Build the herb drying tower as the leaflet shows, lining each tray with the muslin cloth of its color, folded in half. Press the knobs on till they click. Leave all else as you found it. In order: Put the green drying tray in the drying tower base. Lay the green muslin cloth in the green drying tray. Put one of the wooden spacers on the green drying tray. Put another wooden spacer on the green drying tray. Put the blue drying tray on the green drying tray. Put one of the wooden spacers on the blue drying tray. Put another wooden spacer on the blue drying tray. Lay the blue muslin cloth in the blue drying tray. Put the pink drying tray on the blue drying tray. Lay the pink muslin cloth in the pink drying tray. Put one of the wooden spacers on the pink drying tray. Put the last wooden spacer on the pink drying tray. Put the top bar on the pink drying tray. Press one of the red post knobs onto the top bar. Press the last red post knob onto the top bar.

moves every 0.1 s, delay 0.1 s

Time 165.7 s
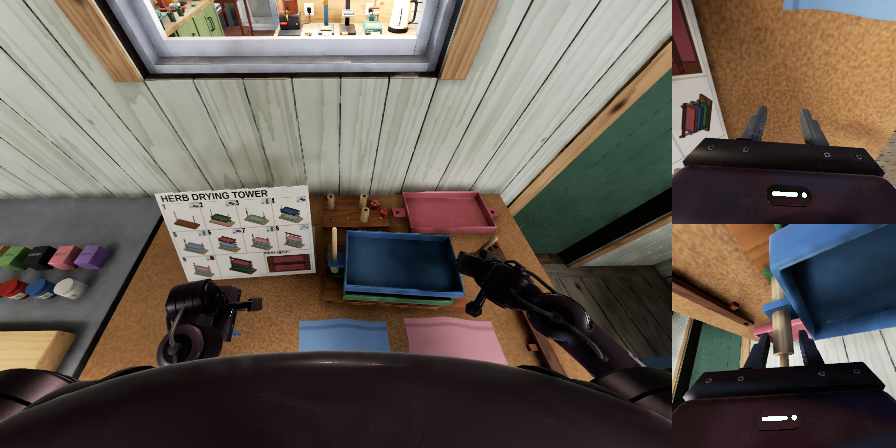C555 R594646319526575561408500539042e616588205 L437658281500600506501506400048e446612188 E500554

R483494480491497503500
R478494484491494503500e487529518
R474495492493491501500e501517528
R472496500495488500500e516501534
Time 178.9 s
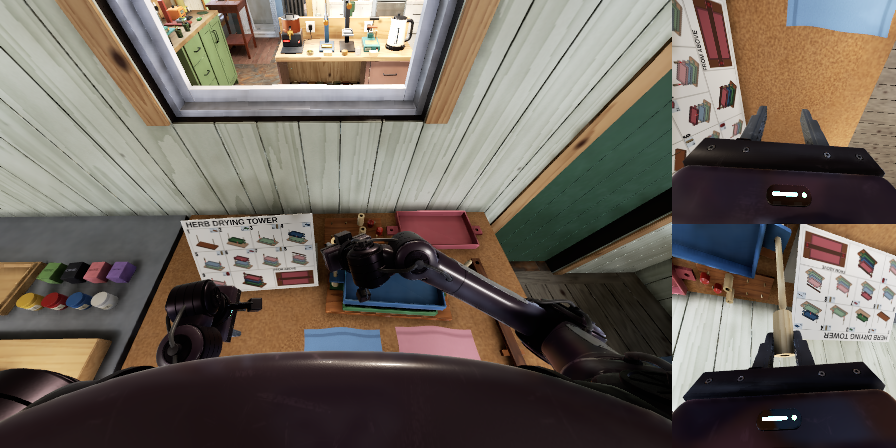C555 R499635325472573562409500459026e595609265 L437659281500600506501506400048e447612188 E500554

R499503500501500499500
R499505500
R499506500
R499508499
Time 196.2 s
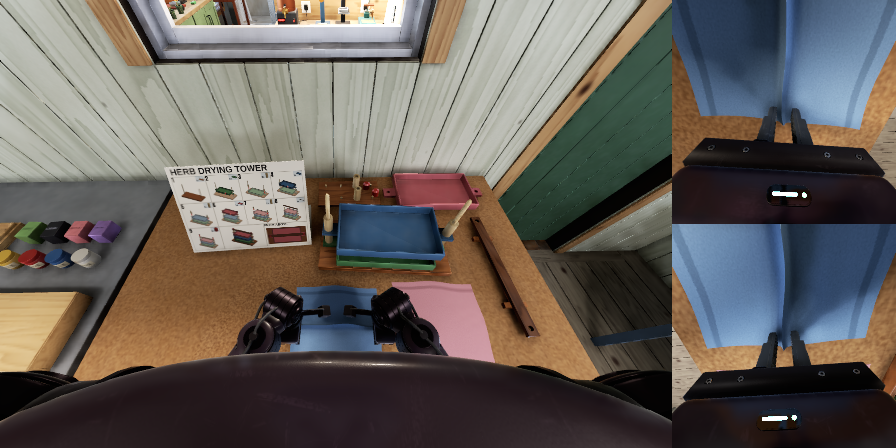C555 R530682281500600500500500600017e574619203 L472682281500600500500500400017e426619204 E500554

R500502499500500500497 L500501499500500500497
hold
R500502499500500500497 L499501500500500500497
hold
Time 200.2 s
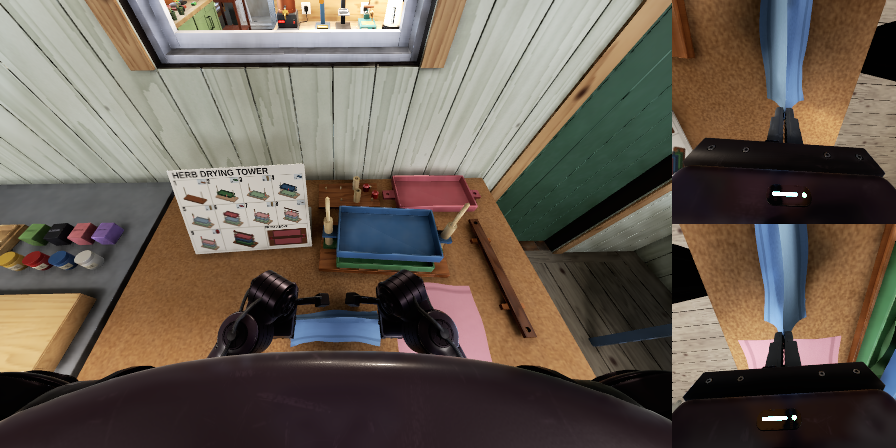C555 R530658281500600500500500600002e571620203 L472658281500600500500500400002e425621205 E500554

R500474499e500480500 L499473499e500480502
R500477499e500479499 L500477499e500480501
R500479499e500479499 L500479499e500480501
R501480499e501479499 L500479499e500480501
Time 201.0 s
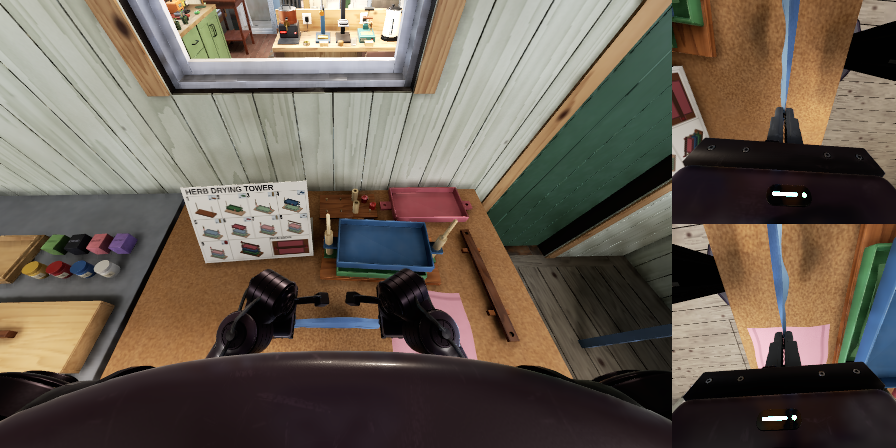C555 R530657281500600500500500600002e571619203 L471657281500600500500500400002e425620205 E500554

R500481499e500479499 L500481499e500480500
R500486499e501480498 L500486499e500480499
Re501488499 Le500488499
hold
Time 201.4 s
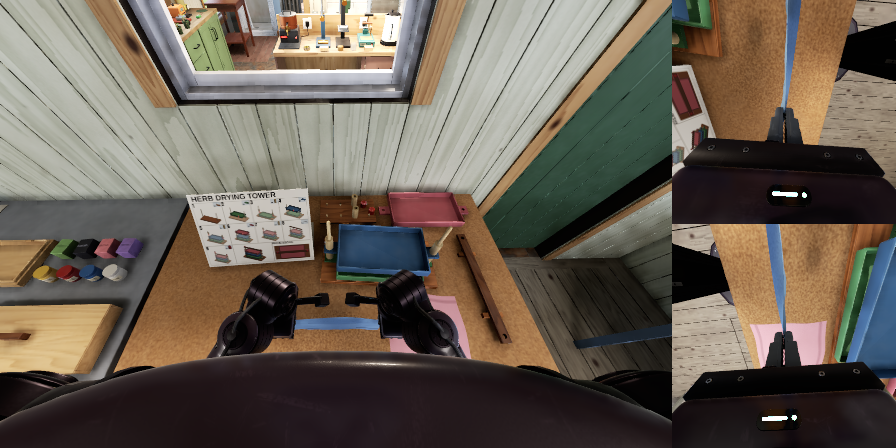C555 R530659281500600500500500600002e571620203 L472659281500600500500500400002e425620205 E500554

R500499499
hold
hold
hold
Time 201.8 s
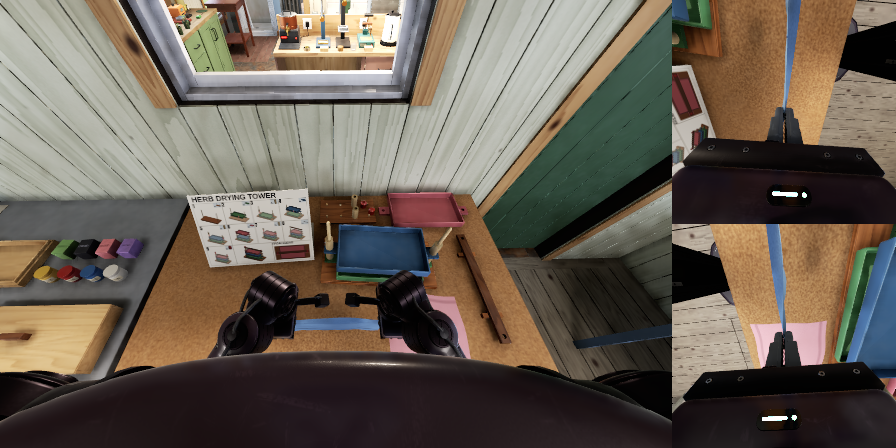C555 R530659281500600500500500600002e571619202 L471659281500600500500500400002e425619205 E500554

hold
hold
hold
hold
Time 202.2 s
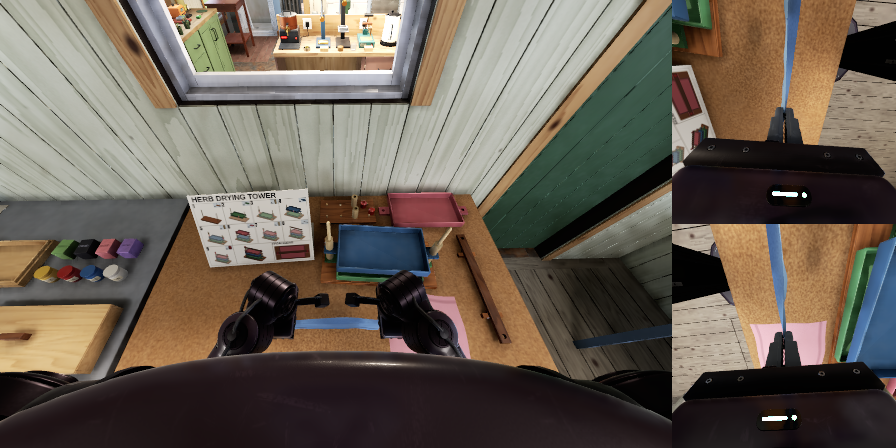C555 R530659281500600500500500600002e571619203 L471659281500600500500500400002e425619205 E500554

hold
hold
hold
B501498500
B503490500
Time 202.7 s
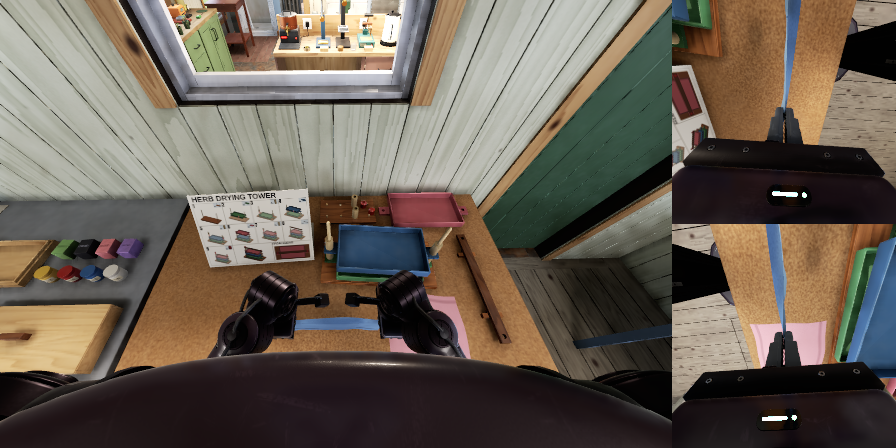C555 R530659281500600500500500600002e571619203 L472659281500600500500500400002e425619205 E500554

B507479500
B512468500
R507501501500500501500 B516459500
B518451499
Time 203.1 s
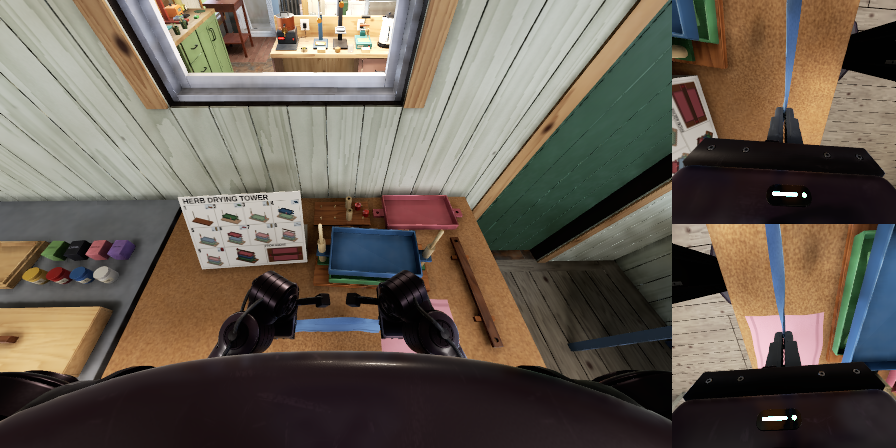C555 R531659282500600500500500600002e571619202 L473659282501600501500501400002e425620205 E500554

R502500501 B519445499
B521443500
B521443500
L499499499 B520446500
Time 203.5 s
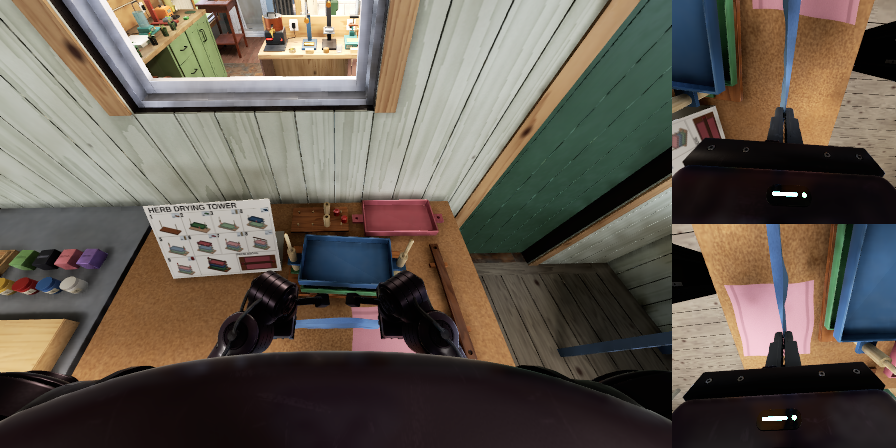C555 R530659281500600500500500600002e567619201 L471659281500600500500500400002e422620204 E500554

B518449500
B516456499
B513465499
B509475499
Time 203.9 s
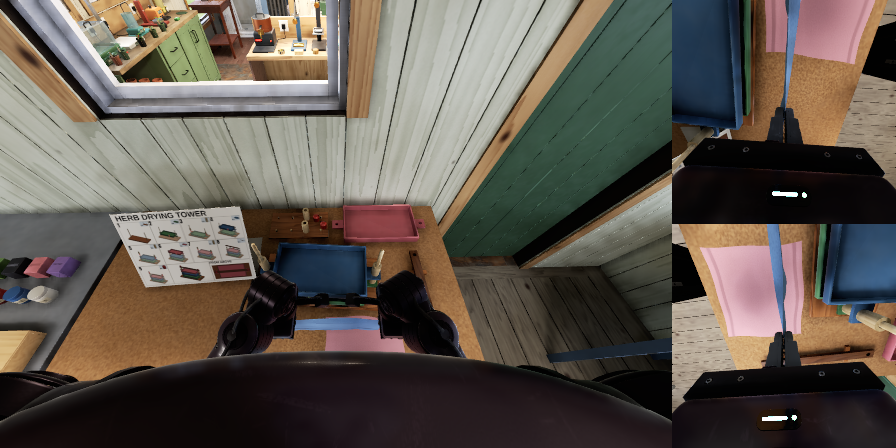C555 R529659281499600500500500600002e568619201 L471659281500600500500500400002e422620204 E500554

B505486500
hold
hold
hold
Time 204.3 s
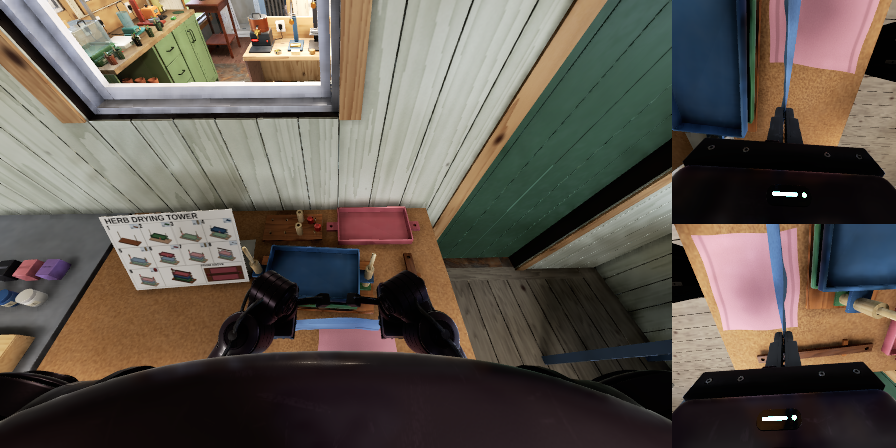C555 R531659281500600500500500600002e572619202 L472659281500600500500500400002e426620205 E500554

hold
hold
hold
hold
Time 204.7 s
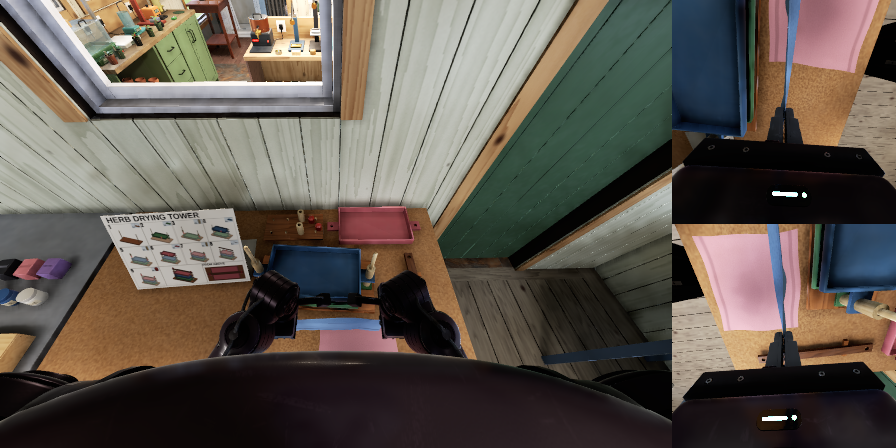C555 R532659281500600500500500600002e573619202 L473659281500600501500501400002e427620206 E500554

hold
hold
hold
hold
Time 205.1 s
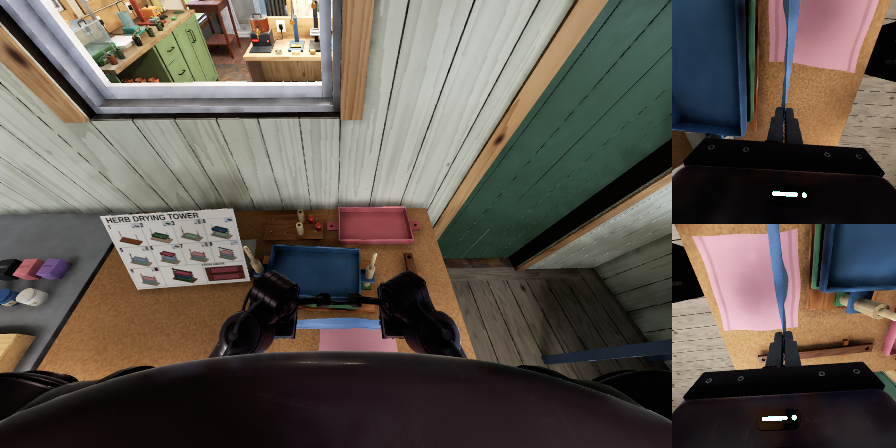C555 R531659281500600500500500600002e573619202 L473659281500600501500501400002e427620206 E500554

hold
hold
R499499501501500500500 L498499501501500500500
R495497502 L495497503
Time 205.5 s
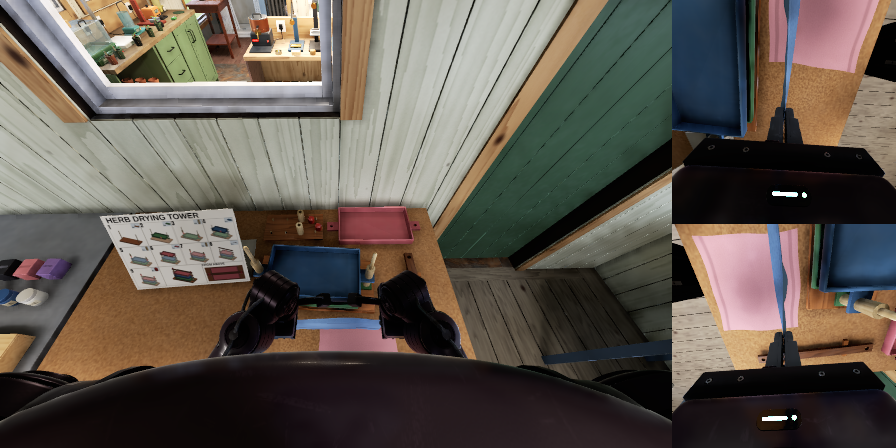C555 R531659281500600500500500600002e572619202 L473659281500600501500501400002e427620206 E500554

R490494504502501500500 L490494506502501500500
R485492507504501500500 L485492509504501501500
R481490509505501500500 L481490511505501501500
R477488510505502500500 L478488512505501500500
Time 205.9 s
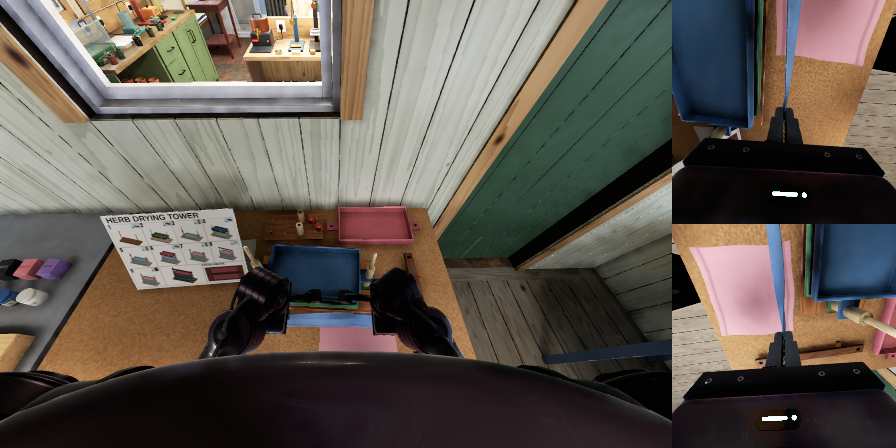C555 R525656284500600505501495600002e575621207 L467656285500600505499505400002e427619204 E500554

R476487510506502500500 L477487513506501500500
R477488510506501500500 L477488514506502501500
R479489512505501500500 L479488515506502501500
R481490515505501501500 L482489517505501500500
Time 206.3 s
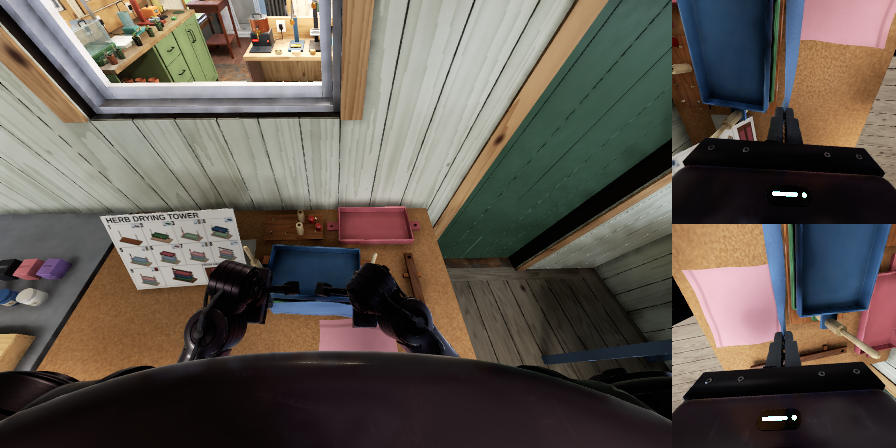C555 R515650289501599513503486599002e576624220 L456650291501599513496513401002e431618200 E500554

R487492519504501501500 L488492520504501500500
R494495523 L494496524
R499498527501500500500 L499498527501500501500
R502500529 L502499529501500501500
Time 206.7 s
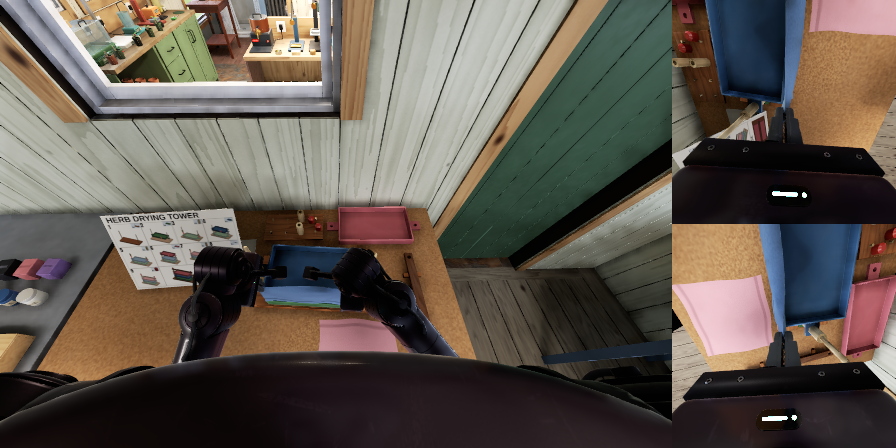C555 R509647298501598518505482598002e571627230 L451647301501598518495518402002e438622205 E500554

R503500530502500500500 L503500530502500500500
R503500530e484501516 L503500530
R503500529e483501517 L503499529
R503500529501500501500 L503499529502500500500
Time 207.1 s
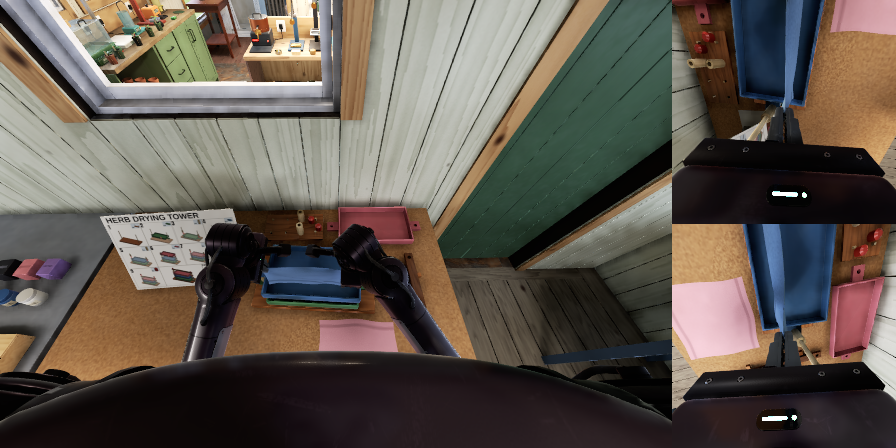C555 R510647312501598519505481598002e564628236 L452647314501598519495519402002e440626219 E500554

R503500529502500500500 L503500530
R503499529 L503500530
R503499530502500500500 L503499529501500500500
R503500529 L503499529502500500500
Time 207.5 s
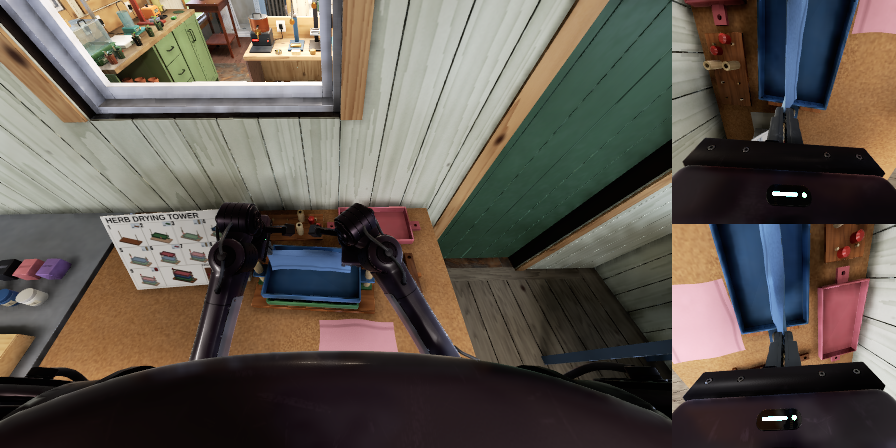C555 R511647324501598521505479598002e559628244 L452647326501598520495520402002e442628232 E500554

R503500529 L503499529
R503499529502500500500 L503499529502500500500
R503499529 L503499530
R503500528 L503499529
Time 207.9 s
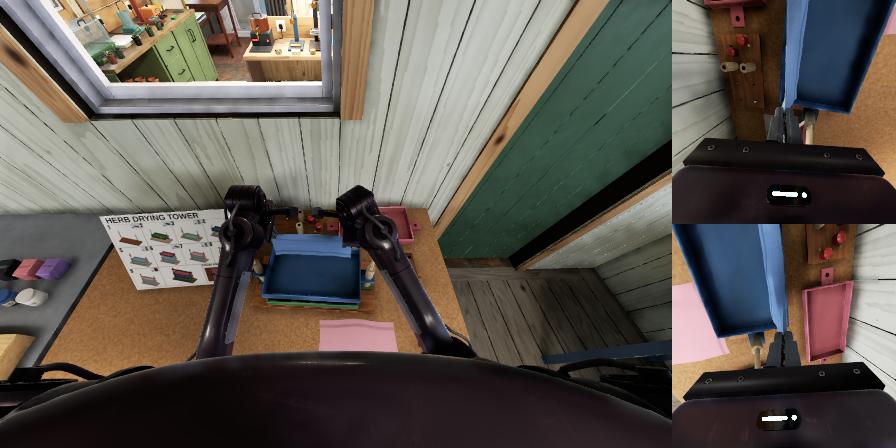C555 R511647339501597523504477597002e555626252 L453647341501597523495523403002e444627244 E500554

R503500525 L503499525501500500500
R502499520502500500500 L502500520502500500500
R502499514 L502499514
R502500508 L502499508
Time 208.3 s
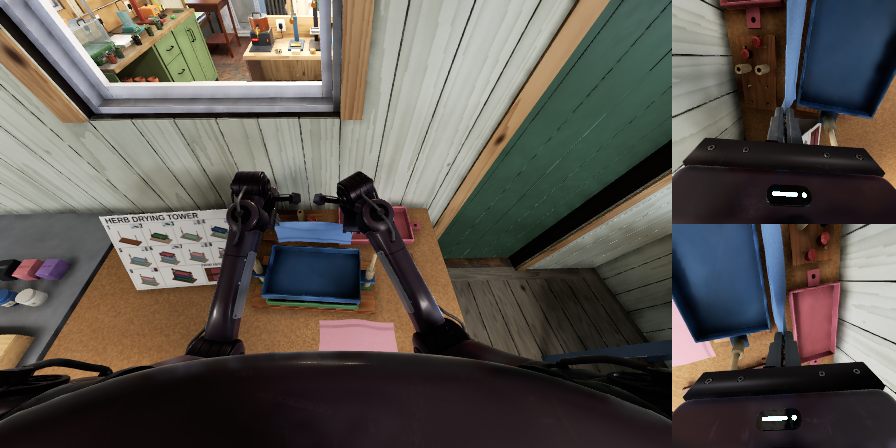C556 R512647349502597524504476597002e553623260 L453647352501597524495524403002e445625253 E500554

R501499503 L502499503
L501500500
hold
hold
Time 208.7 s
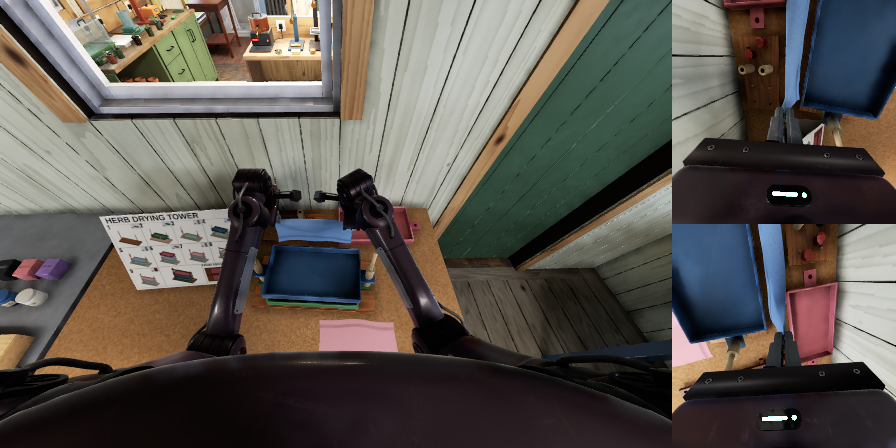C555 R512647351502597524504476597002e553622262 L454647354501597524495524403002e446625256 E500554

R502500499
hold
R502500499
R503501499 L502500499
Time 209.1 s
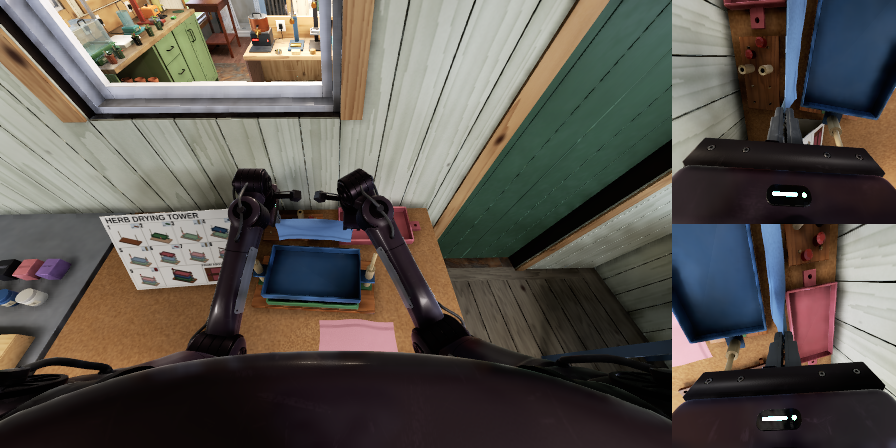C555 R512647351501597524504476597002e553622262 L454647354501597524495524403002e446625256 E500554

hold
R502500499
hold
hold
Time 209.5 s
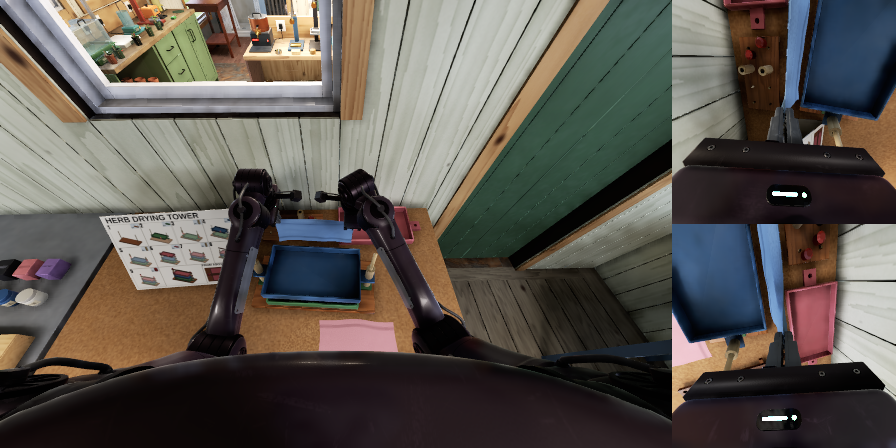C555 R512647351501597524504476597002e553623262 L454647354501597524495524403002e446625256 E500554

hold
hold
hold
hold
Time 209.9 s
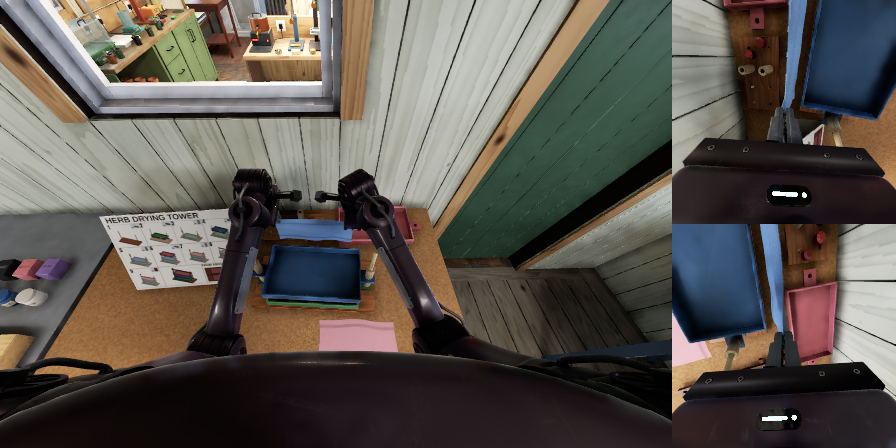C555 R512647351501597524504476597002e553623262 L454647354501597524495524403002e446625256 E500554

hold
hold
hold
R501501498 L501501499
R501503498 L501503498
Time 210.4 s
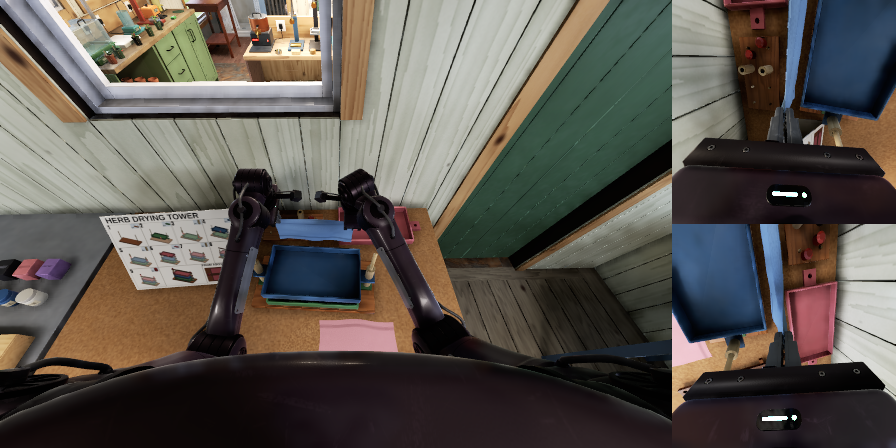C555 R512647351501597524504476597002e553623262 L454647354501597524495524403002e446625256 E500554

R501506498 L501506498
R500509497 L501508497
R500510496500500501500 L501509495
R500510494 L501510494
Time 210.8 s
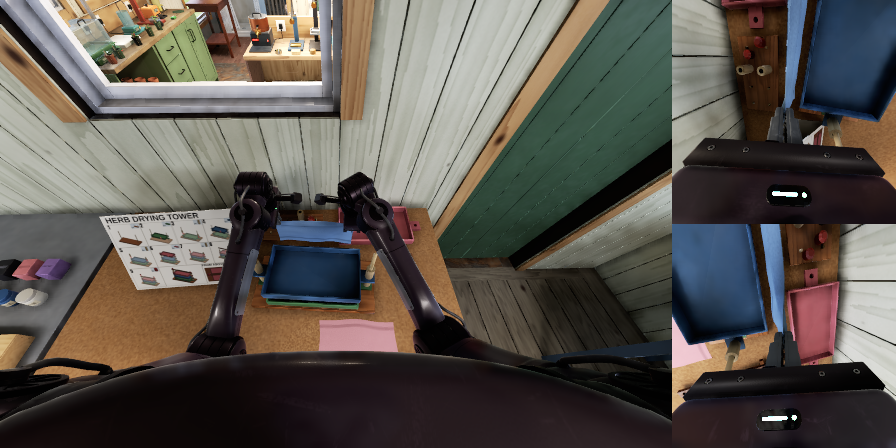C555 R512649351501597524504476597002e553623261 L454649354501597524495524403002e446625255 E500554

R500510492 L501509492
R501510490 L500509490
R501509489 L500509489
R500509489501500500500 L501509489
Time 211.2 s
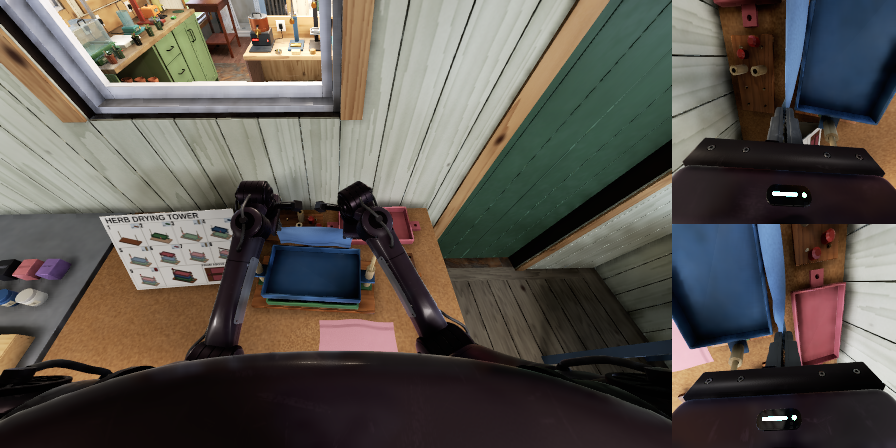C555 R512654348501597524505476597002e555624258 L454654351501597524495524403002e446626251 E500554

R500509489 L501509490
R501509489 L501509490
R501509489 L500509490
R501509490 L500509489
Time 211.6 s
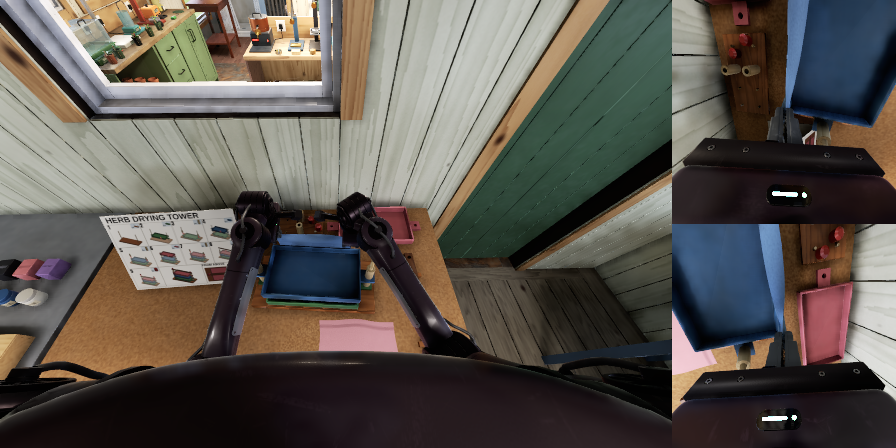C555 R511659344501597525504475597002e558625254 L453658346501597524495524403002e445627246 E500554

R500509490 L500509489
R500510489 L501509489501500501500
R501509489 L501509490
R501509489 L501509489
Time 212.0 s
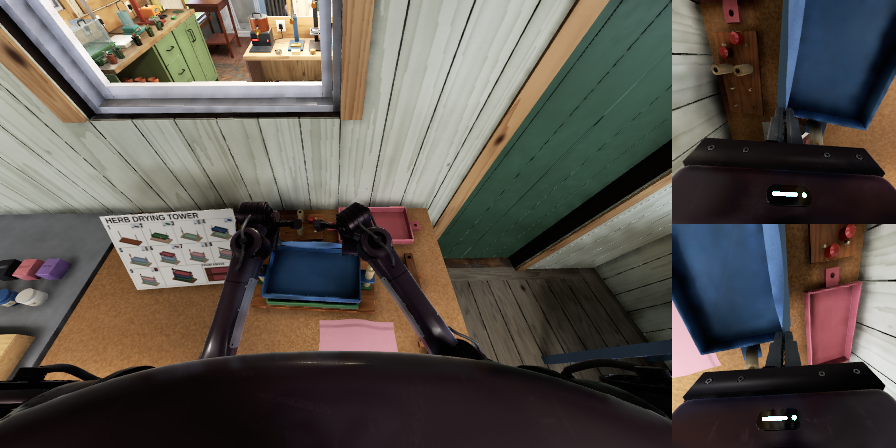C555 R511663339501597525504475597002e560626251 L453663342501597525495525403002e444628240 E500554

R500509490 L501509489
R501509490 L501509490
R501510489 L500509490
R500510489 L500508490
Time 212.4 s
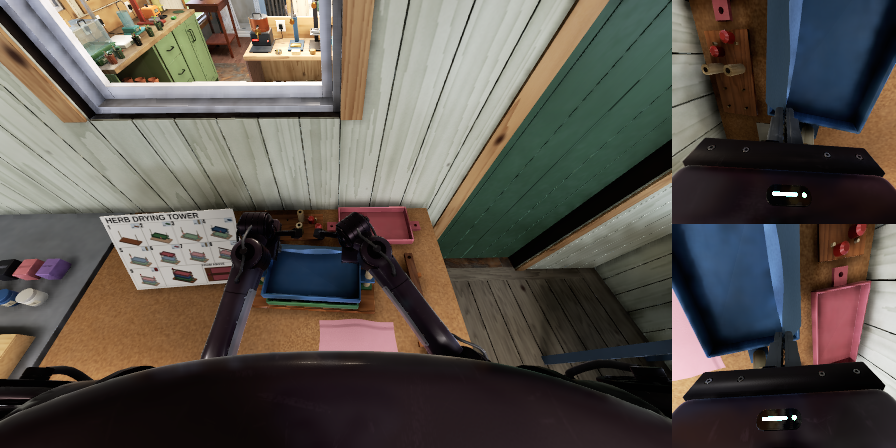C555 R511667335501597525504475597002e562627248 L453667338501597525495525403002e444628235 E500554

R500509490501500500500 L501509489
R501509490 L501509489
R501509489 L501509489
R501509489 L501509490
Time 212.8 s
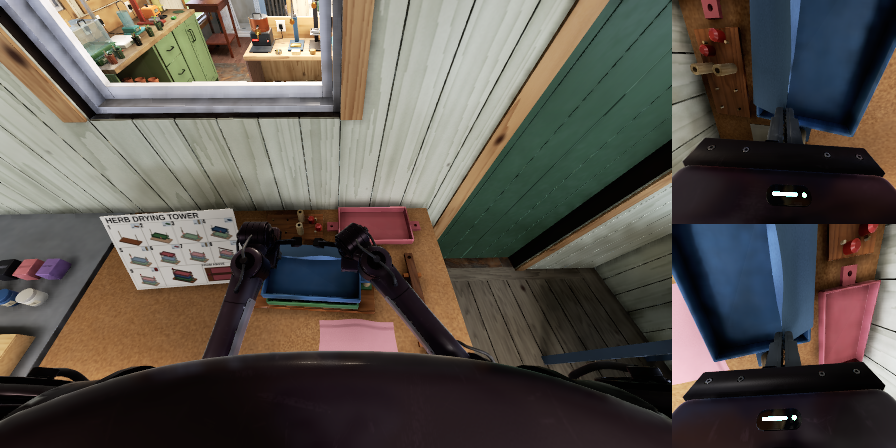C555 R511671331501597526504474597002e566627245 L453671333501597525495525403002e444628230 E500554

R501509490 L500509490501500500500
R500510490 L500509490
R500510489 L501509489
R501509489 L501509489
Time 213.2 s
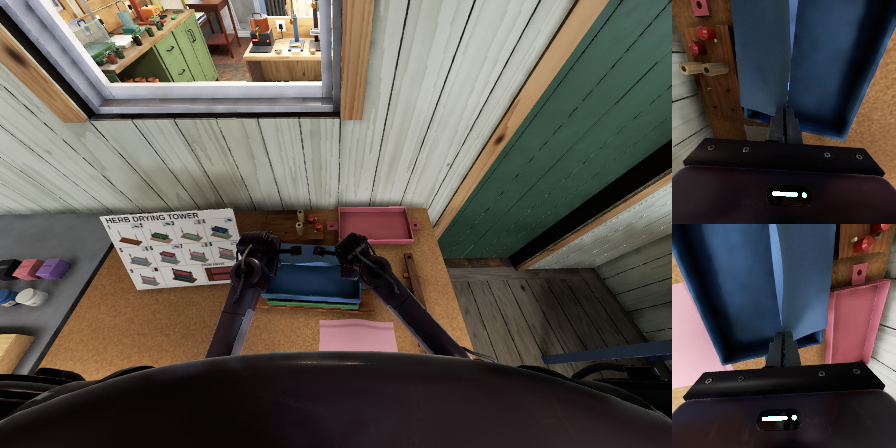C555 R511675327501597526505474597002e568627243 L452675330501597526495526403002e444628225 E500554

R501509490 L501509490
R501509490 L501509490
R501509489 L501509489
R500509489 L501508490e501498490
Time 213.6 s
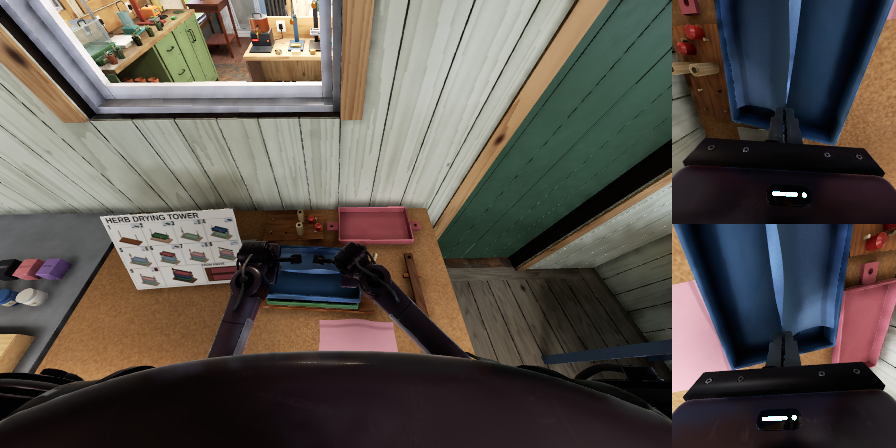C555 R510679323501597526505474597002e571627241 L452679325501597526495526403002e444627221 E500554

R500509489 L501508489e501498490
R500508489 L500508489e503498489
R501507488e509498502 L500507488e504497488
R501506487e510498502 L501505488e503497488
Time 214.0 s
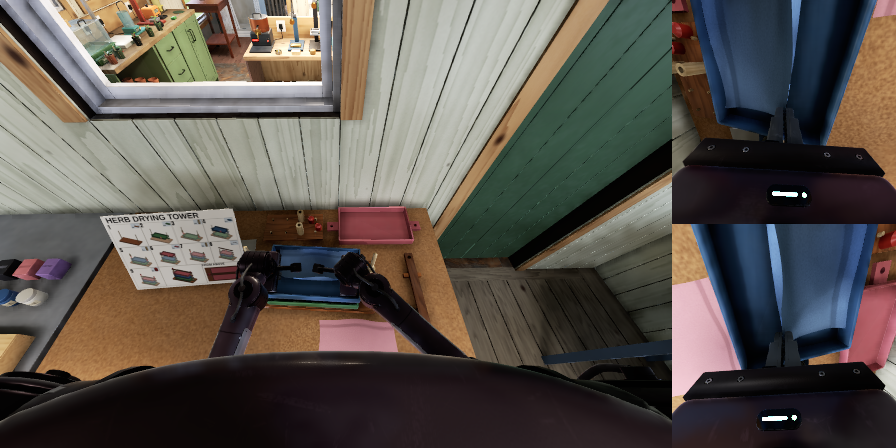C555 R510683318501597526505474597002e574626239 L452683321501597526495526403002e444626217 E500554

R501504489e506499501 L501504489e503497489
R500503491e503499500 L501503491e503498491
R500503493e502499501 L501503493e503498493
R501502495e501500502 L501502495e503499495
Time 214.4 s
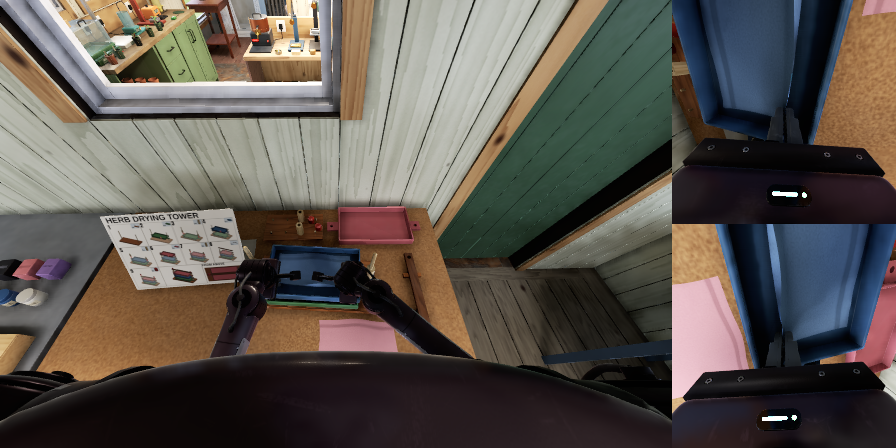C555 R510685314501597526504474597002e577626239 L452685316501597526495526404002e443625213 E500554

Re500500502 Le503500497
hold
L501500499
hold
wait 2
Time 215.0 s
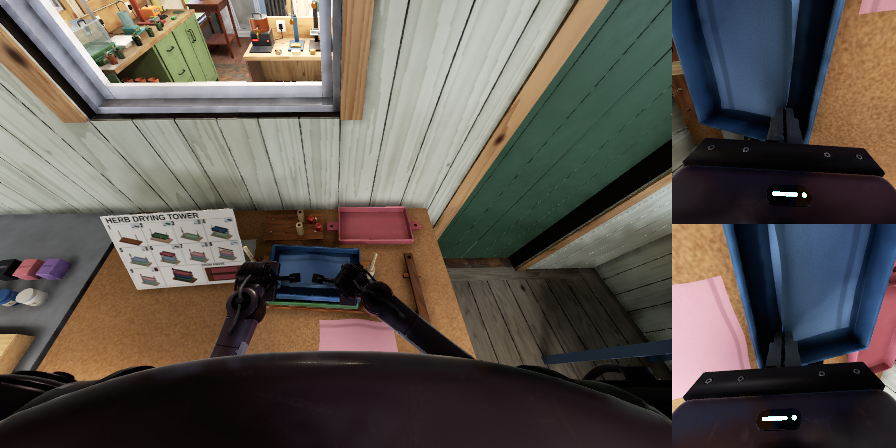C555 R510686313501597526505474597002e578625238 L452686315501597526495526403002e443625212 E500554

R500500499
hold
R500500499501500500500
hold
hold
